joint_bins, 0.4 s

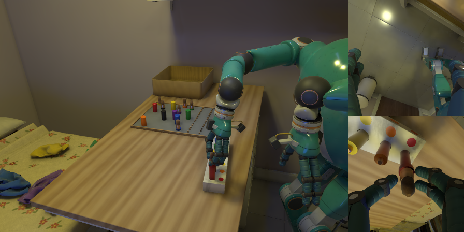R joints 115 8 -74 56 78 -81 -28, 549 182 900, 24 9 -97, -20 98 4, 25, tips 0 -21 145, 12 21 147, -12 21 146. L joints 112 110 -87 125 -75 83 -51, 375 378 956, 0 0 -100, 0 -100 0, 126, tips 0 75 145, 12 -74 147, -12 -74 147. Torso joints 419. Camera 707 899 1411, -5 -90 -44, -100 8 -4

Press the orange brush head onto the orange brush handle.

146 132 143 123 137 109 122 57 128 127 129 128 128 128 128 128 128 128 128 128 128 128 128 128 255 128 128 128 128 128 128 128 128 128 128
